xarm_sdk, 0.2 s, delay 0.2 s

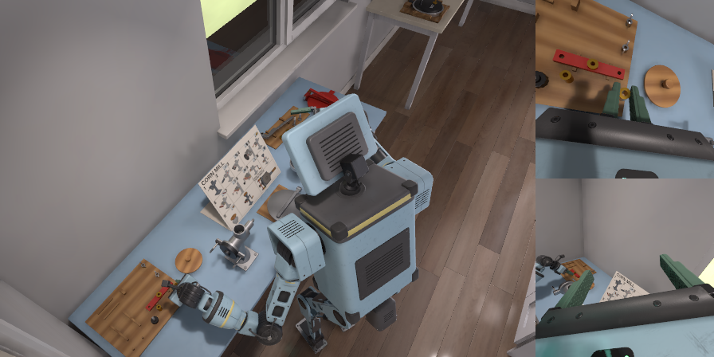R 391 21 553, 46 89 -7, 82 -39 41, 110. L 299 646 86, 67 16 -72, 39 -90 17, 16. Base. Camera -404 634 1561, 52 -32 -80, -54 -84 -1
right.set_servo_cartesian([390.6, 21.3, 552.8, 99.6, -65.3, 144.1])
right.set_gripper_position(850)
left.set_servo_cartesian([298.6, 646.3, 85.8, 166.9, -41.9, 32.4])
left.set_gripper_position(127)
base.move(0.0, 0.0, 0.0)

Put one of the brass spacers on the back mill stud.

right.set_servo_cartesian([390.5, 21.3, 552.9, 99.6, -65.3, 144.0])
left.set_servo_cartesian([280.1, 614.9, 107.6, 146.7, -34.7, 47.4])
left.set_gripper_position(0)
base.move(-0.2, 0.0, 0.0)
